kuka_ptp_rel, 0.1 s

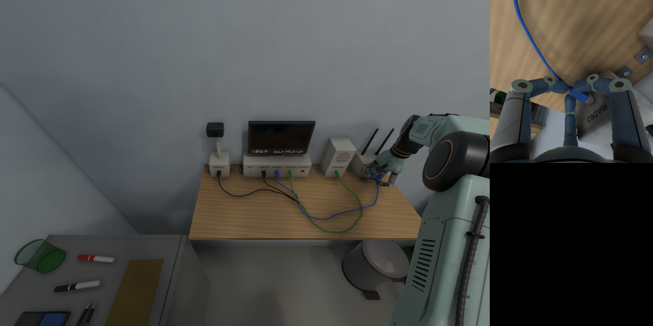R joints 31 43 65 7 63 -37, 537 -324 30, 5 1 -100, 100 6 5, 15, tips 0 -14 132, 14 6 133, -15 6 132. Torso joints 268. Base. Head 0 44. Camera 55 210 591, 72 0 -70, 0 -100 0

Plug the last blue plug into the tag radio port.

PTP_REL {A1 -0.04, A2 -0.56, A3 0.83, A4 0.02, A5 -1.15, A6 0.12}
GRIP(0.2)
SET_index({index_x -0.6, index_y 1.4, index_z -0.1})
